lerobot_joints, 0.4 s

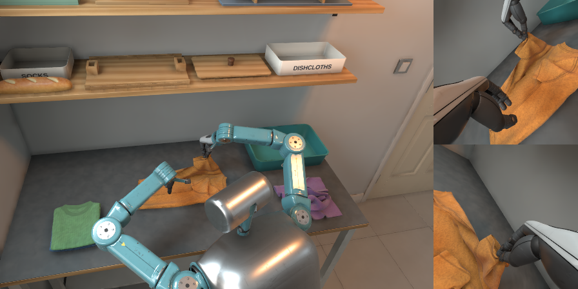R joints 143 40 -105 95 84 -71 55, 660 -186 932, 0 0 -100, 100 3 0, 0, tips 12 44 124, 22 46 124, 1 51 126. L joints 124 29 -81 104 76 -77 51, 599 45 900, 0 -1 -100, -90 44 0, 21, tips 15 -29 124, 21 -64 126, 4 -65 126. Torso joints 79. Base. Camera -243 492 1950, 59 -48 -64, -59 -81 7
{"right_j1.pos": 143.2, "right_j2.pos": 39.7, "right_j3.pos": -104.6, "right_j4.pos": 95.3, "right_j5.pos": 84.4, "right_j6.pos": -71.3, "right_j7.pos": 55.4, "right_grip.pos": 0, "right_thumb_x.pos": 11.7, "right_thumb_y.pos": 44.4, "right_thumb_z.pos": 123.6, "right_index_x.pos": 21.6, "right_index_y.pos": 46.0, "right_index_z.pos": 124.2, "right_middle_x.pos": 1.2, "right_middle_y.pos": 51.0, "right_middle_z.pos": 125.8, "left_j1.pos": 123.9, "left_j2.pos": 29.5, "left_j3.pos": -81.4, "left_j4.pos": 103.9, "left_j5.pos": 75.7, "left_j6.pos": -77.0, "left_j7.pos": 51.0, "left_grip.pos": 22, "left_thumb_x.pos": 15.3, "left_thumb_y.pos": -28.6, "left_thumb_z.pos": 124.2, "left_index_x.pos": 20.7, "left_index_y.pos": -64.2, "left_index_z.pos": 125.8, "left_middle_x.pos": 4.2, "left_middle_y.pos": -64.9, "left_middle_z.pos": 125.5, "t1.pos": 78.9, "forward.pos": 0.0, "left.pos": 0.0, "turn_left.pos": 0.0}

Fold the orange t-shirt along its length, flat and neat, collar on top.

{"right_j1.pos": 146.0, "right_j2.pos": 35.8, "right_j3.pos": -106.6, "right_j4.pos": 102.1, "right_j5.pos": 81.3, "right_j6.pos": -81.7, "right_j7.pos": 80.1, "right_grip.pos": 0, "right_thumb_x.pos": 19.4, "right_thumb_y.pos": 76.7, "right_thumb_z.pos": 106.0, "right_index_x.pos": 17.4, "right_index_y.pos": 24.5, "right_index_z.pos": 112.4, "right_middle_x.pos": 5.2, "right_middle_y.pos": 38.5, "right_middle_z.pos": 119.2, "left_j1.pos": 122.7, "left_j2.pos": 34.4, "left_j3.pos": -80.7, "left_j4.pos": 101.8, "left_j5.pos": 78.6, "left_j6.pos": -74.3, "left_j7.pos": 41.2, "left_grip.pos": 23, "left_thumb_x.pos": 15.0, "left_thumb_y.pos": -28.5, "left_thumb_z.pos": 124.6, "left_index_x.pos": 20.7, "left_index_y.pos": -64.4, "left_index_z.pos": 125.8, "left_middle_x.pos": 3.7, "left_middle_y.pos": -65.3, "left_middle_z.pos": 125.8, "t1.pos": 79.5, "forward.pos": -0.1, "left.pos": -0.2, "turn_left.pos": 0.0}
